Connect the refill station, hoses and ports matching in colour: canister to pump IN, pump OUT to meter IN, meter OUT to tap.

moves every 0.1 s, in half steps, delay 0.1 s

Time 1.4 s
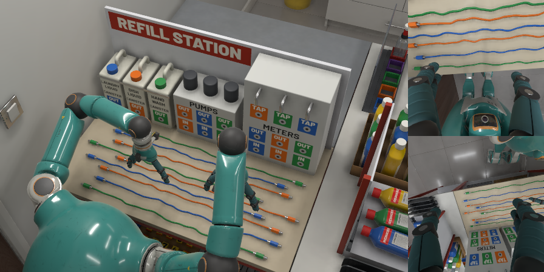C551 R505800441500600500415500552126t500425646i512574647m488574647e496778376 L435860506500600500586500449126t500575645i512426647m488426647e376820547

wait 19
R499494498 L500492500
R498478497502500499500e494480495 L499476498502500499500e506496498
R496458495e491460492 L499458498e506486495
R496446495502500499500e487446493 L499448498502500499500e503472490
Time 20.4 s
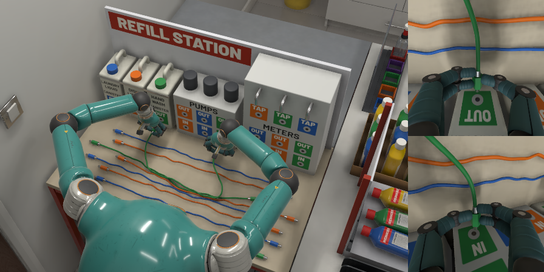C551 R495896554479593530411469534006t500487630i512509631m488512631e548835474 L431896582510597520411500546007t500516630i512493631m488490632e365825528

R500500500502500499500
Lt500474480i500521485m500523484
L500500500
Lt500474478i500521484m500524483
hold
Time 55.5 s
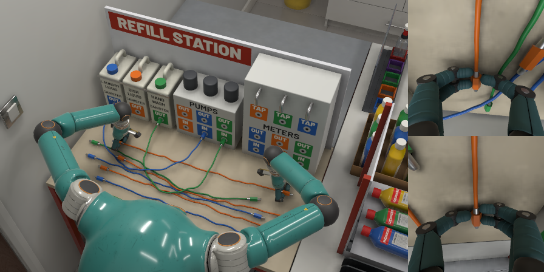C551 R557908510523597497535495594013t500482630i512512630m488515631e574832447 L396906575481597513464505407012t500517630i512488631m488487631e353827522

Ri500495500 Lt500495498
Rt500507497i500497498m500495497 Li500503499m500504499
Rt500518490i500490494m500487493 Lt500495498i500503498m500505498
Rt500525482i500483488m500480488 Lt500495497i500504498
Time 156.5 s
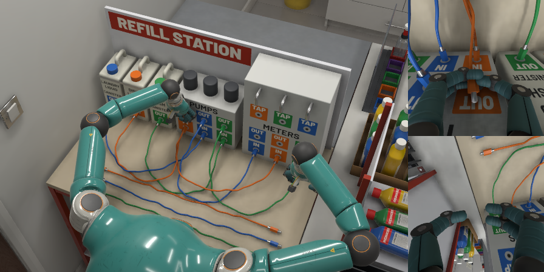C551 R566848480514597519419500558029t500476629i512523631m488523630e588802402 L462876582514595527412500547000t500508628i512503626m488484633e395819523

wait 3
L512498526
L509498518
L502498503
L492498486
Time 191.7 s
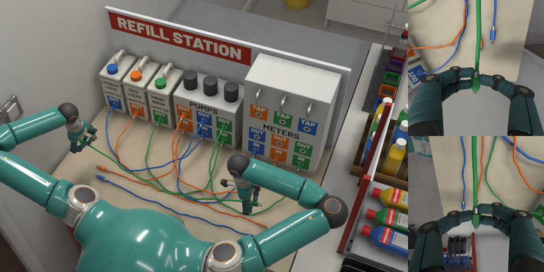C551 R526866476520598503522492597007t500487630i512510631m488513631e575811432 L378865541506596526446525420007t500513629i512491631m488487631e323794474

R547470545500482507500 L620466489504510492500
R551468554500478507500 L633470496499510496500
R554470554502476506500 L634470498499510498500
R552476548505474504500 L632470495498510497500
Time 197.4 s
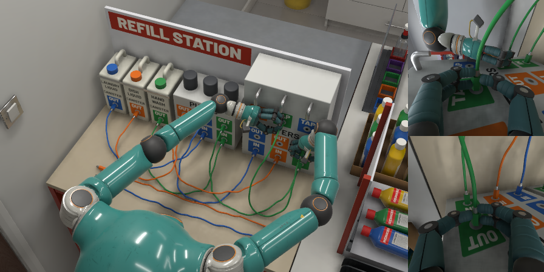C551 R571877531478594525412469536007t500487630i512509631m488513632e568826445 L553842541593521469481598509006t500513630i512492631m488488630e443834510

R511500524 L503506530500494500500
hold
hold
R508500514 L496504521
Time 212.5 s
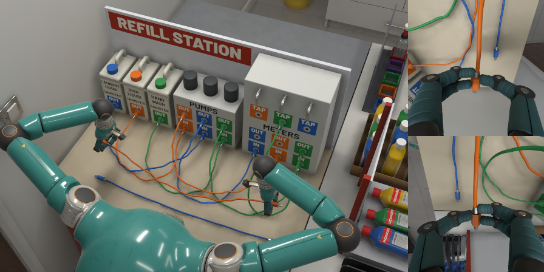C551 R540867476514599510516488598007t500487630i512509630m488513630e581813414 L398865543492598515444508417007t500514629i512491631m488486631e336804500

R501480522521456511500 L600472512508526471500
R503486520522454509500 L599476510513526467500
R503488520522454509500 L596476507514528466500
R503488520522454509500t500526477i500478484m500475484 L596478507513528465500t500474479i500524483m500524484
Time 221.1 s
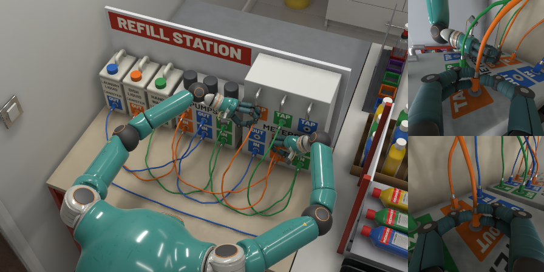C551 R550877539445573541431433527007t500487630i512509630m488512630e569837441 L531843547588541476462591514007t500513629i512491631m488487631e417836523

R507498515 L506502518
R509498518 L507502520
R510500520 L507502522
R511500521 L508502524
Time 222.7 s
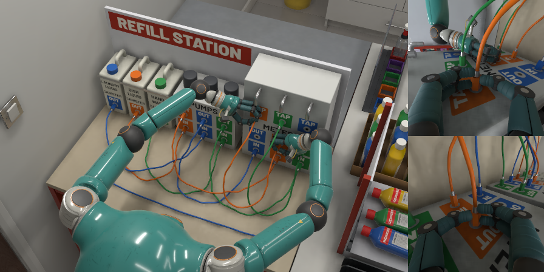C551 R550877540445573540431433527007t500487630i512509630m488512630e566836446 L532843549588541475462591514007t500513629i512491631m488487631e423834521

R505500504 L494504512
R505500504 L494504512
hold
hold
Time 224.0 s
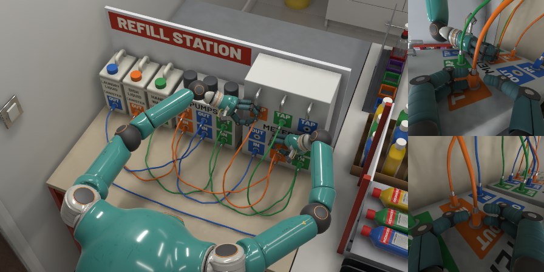C551 R550877540445573542431433527029t500477629i512523630m488523631e568837443 L531843551588540477462591514029t500524630i512477630m488477631e419836522

Rt500497500 Li500501501
R508496494 L494500499
R509490488 L486498498i500502500
R505480481498502494500t500499500 L471496495500498500500
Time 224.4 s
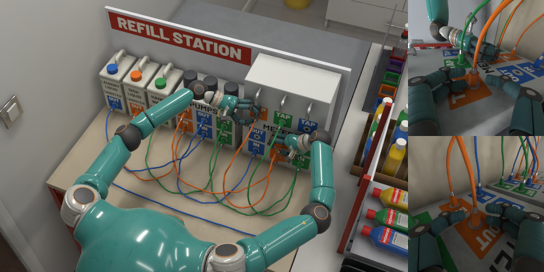C551 R550876540445573542431433527031t500474630i512523630m488523631e569837442 L530843551588540477462591514030t500524629i512476631m488477630e417836523

R501470474497506487500t500499500 L456494488502496499500
R486462468500514477500t500501500 L443494481
R468460464504520469500 L435494477500498500500
R474452452505518476500t500503500 L421500475498494504500e405504507
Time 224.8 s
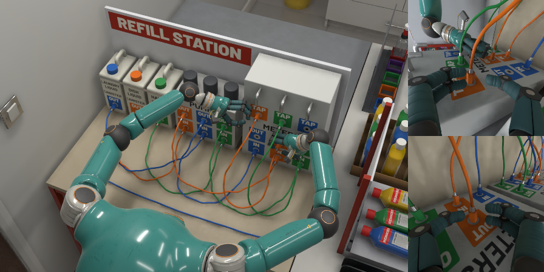C551 R549870534459579545425442533031t500474630i512523630m488523630e575830432 L520842547589540479462591514029t500524629i512477630m488477630e402839525

R496442435504510489500 L409506474496490508500e394496503
R516428425501508504500 L400512478494484515500e389482497
R528414421497508520500 L394518483493476523500e390466491
R525412428493514523500 L389526489490470530500e395454485
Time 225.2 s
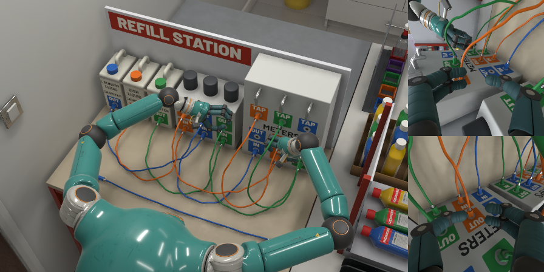C551 R549857520467580549426446539028t500476629i512523630m488522630e581821417 L500844543587547487453588506029t500524629i512477630m488477630e378835525

R514424439489524519500m500502500 L388532495490466533500e403450479
R501452446484532512500 L386530499490466533500e412446474
R494492449479536506500 L386532499490464533500
R495524451476534501500m500500501e500472470 L389530499491464534500
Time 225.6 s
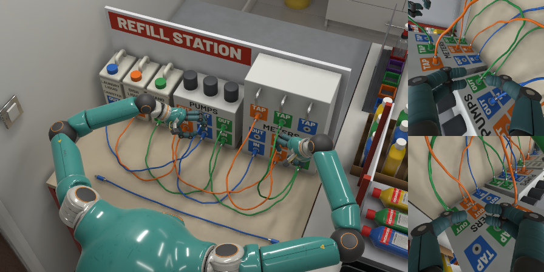C551 R551844507468581548442443558028t500477630i512522630m488523630e582813407 L475851542575567504434574486029t500524629i512477630m488477630e358824519

R499548453473534501500m500499500e501484474 L392530500491464537500
R495560454474536499500 L390532501491464534500
R486568453475540494500 L386534499491464532500
R479562453479544489500 L382532497493464528500
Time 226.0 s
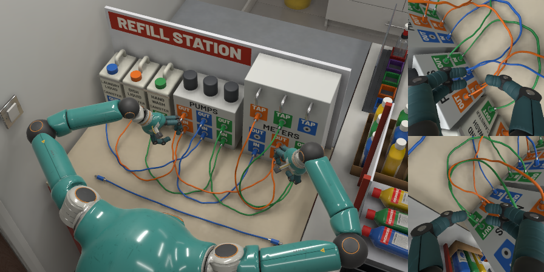C551 R550855496481590539461456581028t500477630i512522630m488523631e582810402 L450859543552583517425555462029t500524629i512477630m488477630e346816512

R476564453480544487500 L380532494494466522500
R479560456481542489500 L391530495496468521500
R481552462481538489500 L412526497497470520500
R485540471487530490500 L451518495499474518500
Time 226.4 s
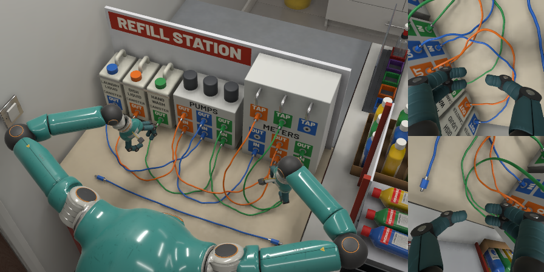C551 R546868486501596529486472595028t500477630i512522630m488522631e582813405 L425866542532591525429541442029t500524629i512477630m488477630e336809501

R490526480492520493500 L488510494502478516500
R494514489498510497500 L505502496504486509500
R498506497499504498500 L504500499504496505500
hold
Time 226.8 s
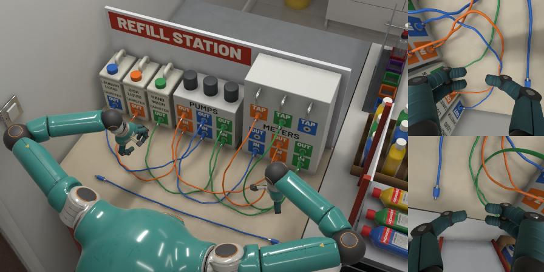C551 R545873482509597524497476597028t500477630i512522630m488522631e582814408 L421868541520593530435536433029t500524629i512477630m488477630e338810504

hold
hold
hold
hold
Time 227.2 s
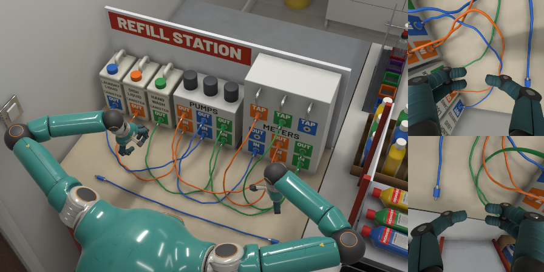C551 R545873482509597523497477597028t500477630i512522630m488522631e582814408 L421868541520593530434535434029t500524629i512477630m488477630e338810504

hold
hold
B496496500
B488489500
B480483499
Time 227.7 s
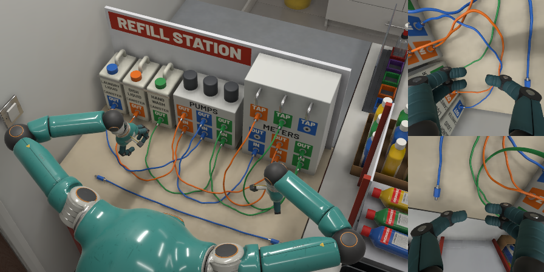C551 R545873481509597523497477597028t500477630i512522630m488522631e583814405 L422868540520593530434535434029t500524629i512477630m488477630e339810501

B477481499
B481484499
hold
hold
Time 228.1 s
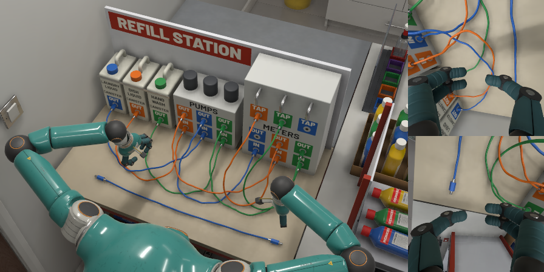C551 R549873469509597524497476597028t500477630i512522630m488522631e586814395 L426867528520593530434536434029t500524629i512477630m488477630e342810492

hold
hold
hold
hold
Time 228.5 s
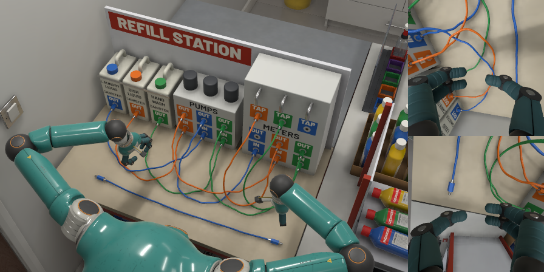C551 R548873470509597523497477597028t500477630i512522630m488522631e586814396 L425868530520593530434535434029t500524629i512477630m488477630e342810493

hold
hold
R498504497499504498500 L487506500500496503500
R496512491496510498500 L470512500496492505500
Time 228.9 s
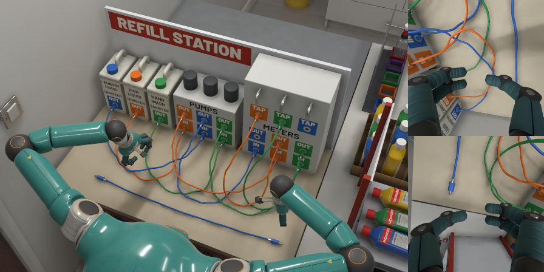C551 R548873471509597523498477597028t500477630i512522630m488522631e586814396 L425868530520593530434535434029t500524629i512477630m488477630e342810492

R489522486493516498500 L443526501493486510500
R484532479489524496500 L420538504491480517500
R481542472485532494500 L400546504489474521500
R477548467482536493500 L390550504489472521500
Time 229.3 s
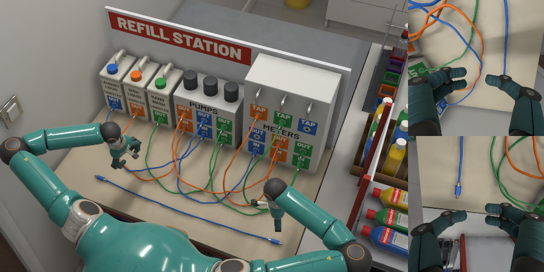C551 R546880466516598513515484598028t500477630i512522630m488522631e585818402 L408876530504597525441523422029t500524629i512477630m488477630e337808487

R480550467482536493500 L390552504489472521500
R483550471485532494500 L395554505489474521500
R486548478489526496500 L414552503489478519500
R491542484492518496500 L438548502493484513500
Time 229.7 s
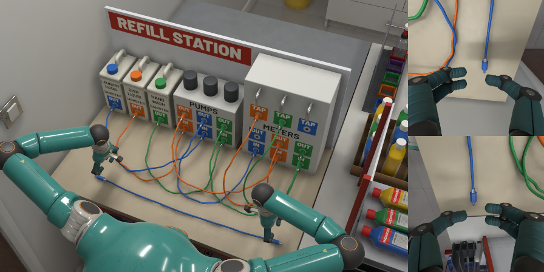C551 R542890459522598498537493593028t500477630i512522630m488522631e583826410 L385887531486598516455508411029t500524629i512477630m488477630e334807483

R496530491496510498500 L466536501496492508500
R498520497 L484524499498496504500
L496512501
hold
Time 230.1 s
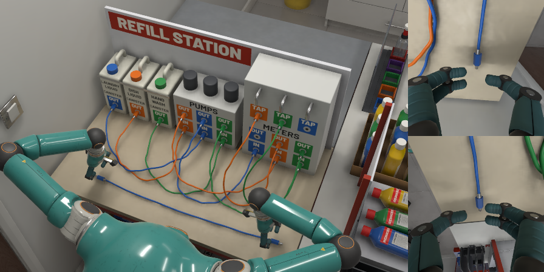C551 R541895458522597495541495591028t500477630i512522630m488522631e583829411 L380893531482597513459505409029t500524629i512477630m488477630e334809484

hold
hold
R502510503t500501500i500499500m500499500 L504512499t500499500i500501500m500501500
R505524506500498500500t500504498i500497499m500496499 L508526497500502500500t500494498i500505498m500505498
R506536508499494498500t500502499i500499499m500498499 L511540494t500498499i500502499m500502499
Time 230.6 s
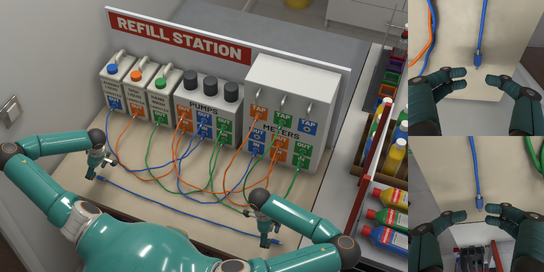C551 R541896458522597496541495591028t500477630i512522630m488522631e583829411 L381894531482597514459505409029t500524629i512477630m488477630e334810484

R507542510499494498500t500505498i500496499m500496499 L514546495500502500500t500493497i500506498m500506498
R505542506500496500500t500499501i500500501m500501501 L509544496t500502501i500499501m500499501
R504534505i500501501 L505536496
R500522500e498504501 L502524499
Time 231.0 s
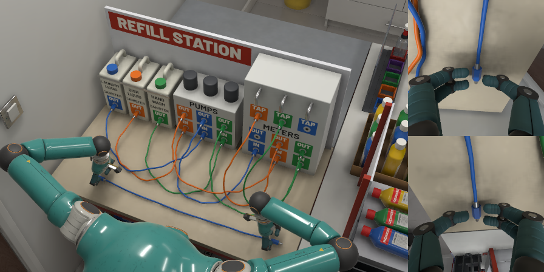C551 R543905460523597496538495592022t500480629i512520630m488520630e582834412 L383904530482597514458505409021t500519628i512481629m488481629e336816487

R500514500t500503500i500496500m500496500 L500516500t500497501i500503501m500503501
R501506502t500505500m500495500 L500508500t500495501
R500506500i500495500m500495500 L500506500500502500500i500505500m500505500
Rt500504500i500495500m500495500 Lt500496500i500504501m500505500
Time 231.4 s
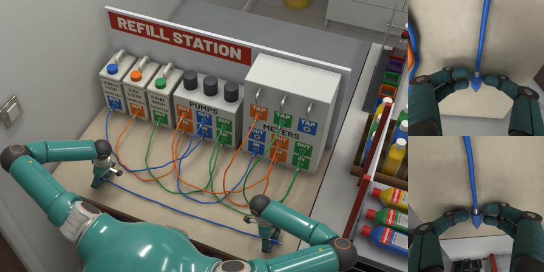C551 R543908460523597496538495592018t500482629i512517630m488517631e582834412 L383907530482597514458505409018t500518630i512482630m488483631e336818488

R499502498i500496501m500495500 Lt500497500i500504501m500505500
Rt500499500i500496501m500495500 Lt500502500i500504501m500505500
Rt500497500i500496501m500500499 Li500504501m500499500
Ri500496501m500501499 Lt500496497i500502499m500504498
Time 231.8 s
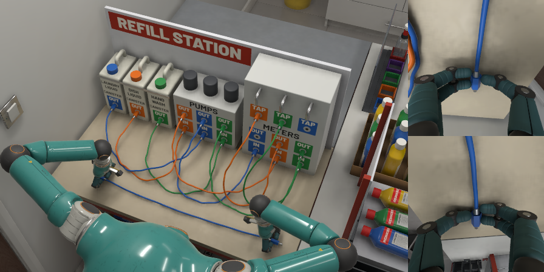C551 R543908460523597496538495592012t500483629i512513630m488513631e582835412 L384907531482597514457505410014t500517630i512487630m488486631e336818488

Ri500496500 Lt500484490i500509495m500512493
Ri500499501 Lt500475482i500516489m500520487
Rt500512494i500494496m500491496 L499502498t500476482i500518489m500521486
Rt500522487i500486492m500483491 Lt500476482i500520488m500522486
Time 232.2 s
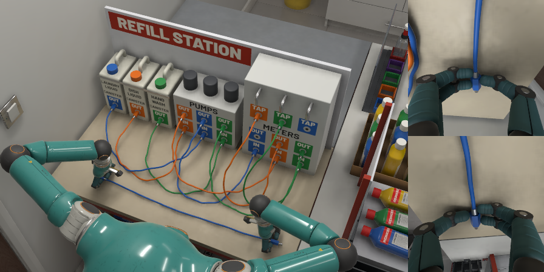C551 R543908460523597496538495592014t500481629i512509630m488515630e582835412 L383907530482597514457505410009t500514627i512488629m488487630e336818488

Rt500527480i500480486m500478486 Lm500523486
Rt500525482m500478486 Lt500476481
Ri500479486 Lt500475481i500520487m500524485
hold
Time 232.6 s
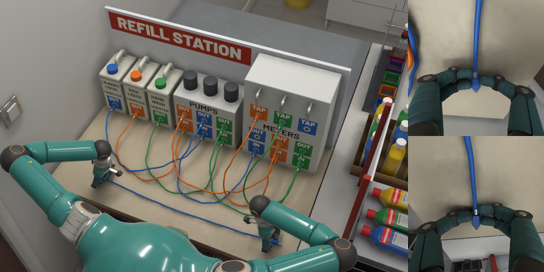C551 R543908460523597496538495592008t500486628i512510629m488513630e582835412 L383907530482597514457505410008t500513628i512489629m488487630e336818488

Rt500524481i500478485m500476485
L500504500
hold
hold
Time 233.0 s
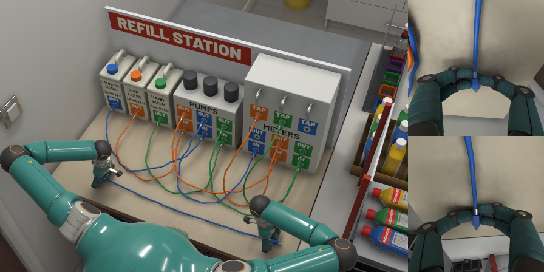C551 R543907460523597496538495592007t500486628i512510630m488513631e582834412 L383907530482597514457505410008t500513628i512489629m488487630e336818488

hold
hold
Rt500525480i500477485m500476484
hold
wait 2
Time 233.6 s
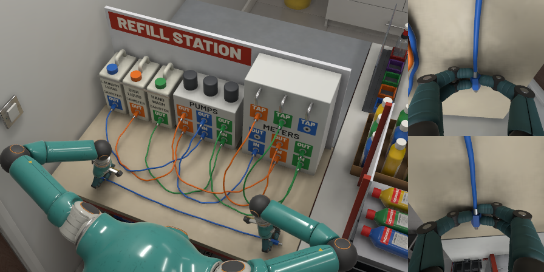C551 R543907460523597496538495592007t500486628i512509631m488513631e582834412 L383907530482597514457505410008t500513628i512489629m488487630e336818488

hold
hold
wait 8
R502500499 L499496498
R502494499 L499486498
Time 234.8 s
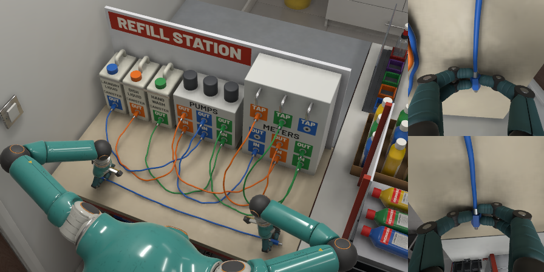C551 R543907460523597496538495593007t500486629i512509631m488513631e582834412 L383906530482597514457505410008t500513629i512489629m488487631e336817488

R500484500 L500462497t500476481i500521487m500524485
R499472498t500524482i500479485m500478486 L500438497503500500500t500478483i500518489m500522487
R498456497t500521485i500481488m500480488 L502414496503502498500t500481486i500516491m500519489
R499442498t500520486i500482488m500481489 L504398495504506495500
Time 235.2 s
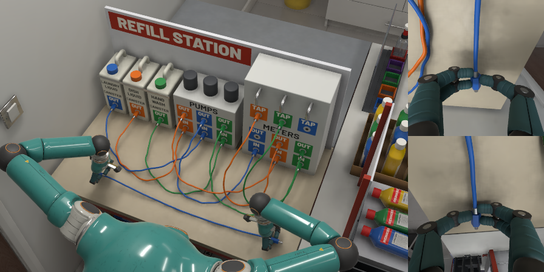C551 R542903459523597496538495592007t500486629i512509631m488512631e582833412 L383897529482597515457506410008t500513629i512489630m488487631e335813486

R498430501501498502500 L511392494506512491500t500479485i500517490m500520488
R497424502501494502500 L520398490504518489500t500477482i500519488m500522486
R498420501503490500500 L541418478505522486500
R500418503504488502500 L565442470505524484500t500479484i500517489m500520488
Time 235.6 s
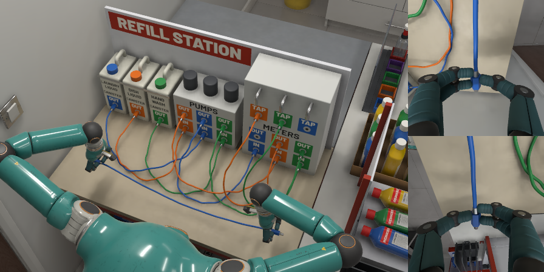C551 R542885460523597499534493594007t500486629i512509631m488512631e583823410 L389873526493597521447514417008t500513629i512489630m488487631e332798475

R508424501505484504500 L590468464503522485500t500480486i500516490m500519489
R519432498506478505500 L608486460501520489500
R536442495509474506500 L619494462497520492500e543556583
R551452494511474504500 L623494464492520496500e564560597
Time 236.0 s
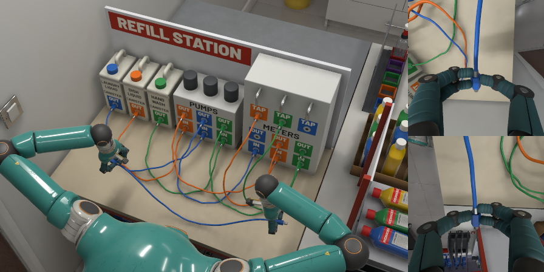C551 R546870460519598507519489598007t500486629i512509631m488512631e585814400 L411868518505597522435520426008t500513630i512489630m488487631e337805485

R566464490511472504500 L622494462494520495500e580554595
R577472489512470506500 L620496459496518491500
R581474488512472506500 L619494454500516490500
R576478487511474504500 L618494453504516489500
